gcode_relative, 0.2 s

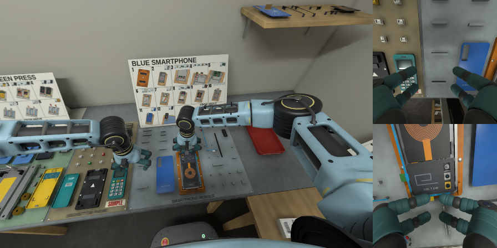R 458 -57 15, 0 0 -100, 13 99 0, 12, tips 19 -14 108, 19 14 108, -19 15 109, -19 -15 109. L 379 157 75, 0 0 -100, -1 -100 0, 60, tips 19 38 120, 19 -38 120, -19 -38 120, -19 38 120. Base. Head -8 50. Camera 128 -10 601, 64 -8 -77, -13 -99 0

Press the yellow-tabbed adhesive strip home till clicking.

T1 G91 G1 X0.2 Y0.1 Z0.4 A0.0 B0.0 C0.0 S15.6
T1 M100 (thumb) -0.4 -0.5 1.2
T1 M100 (index) 0.0 0.5 0.9
T2 G91 G1 X0.0 Y0.0 Z0.0 A0.0 B0.0 C0.0 S60.0
